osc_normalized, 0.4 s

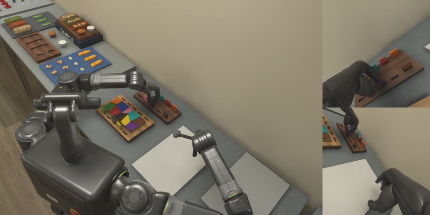R 392 -298 112, 0 1 -100, 98 18 0, 34, tips 15 13 124, 15 81 126, 6 43 74, -10 40 66, -22 39 60. L 591 28 61, 0 0 -100, -95 31 0, 4, tips 15 -36 125, 24 -56 126, 7 -54 126, -10 -40 66, -21 -39 60. Base. Camera -225 -393 986, 63 28 -73, 47 -88 6

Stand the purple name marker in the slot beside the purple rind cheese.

[0.000, 0.000, 0.000, 0.000, 0.000, 0.000, 0.29, 0.000, 0.000, 0.000, 0.000, 0.000, 0.000, 0.000, 0.000, 0.000, 0.000, 0.000, 0.000, 0.000, 0.000, 0.000, -0.001, 0.004, 0.044, 0.000, 0.000, 0.000, 1.00, 0.003, -0.046, -0.021, -0.004, 0.007, -0.009, -0.005, 0.012, -0.015, 0.000, -0.005, -0.008, -0.002, -0.007, -0.013, 0.000, 0.000, 0.000]
